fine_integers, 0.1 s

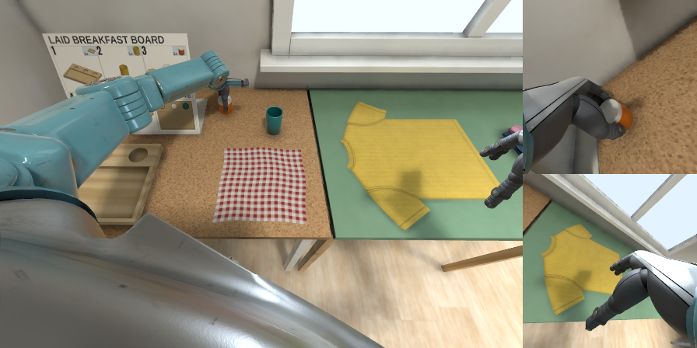R 502 -239 241, 0 0 -100, 100 0 0, 96, tips 15 -12 123, 21 106 124, 4 106 125. L 638 461 39, 0 0 -100, -78 -63 0, 43, tips 15 -17 125, 21 -76 126, 4 -75 125. Base. Head 28 57. Camera 122 33 571, 48 25 -84, 47 -88 0
50169,-23892,24095,22210,22214,0,9600,1505,-1200,12308,2121,10562,12426,405,10631,12533,63816,46079,3921,-28321,13557,4,4323,1546,-1749,12463,2121,-7628,12571,423,-7516,12526,0,0,0,4884,10023

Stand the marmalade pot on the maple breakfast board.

50166,-23892,24087,22211,22215,-2,9600,1500,-1198,12309,2123,10560,12426,403,10630,12534,63824,46059,3961,-28319,13559,4,4013,1543,-2003,12408,2121,-7378,12470,423,-7160,12519,-5,16,1,4880,10023
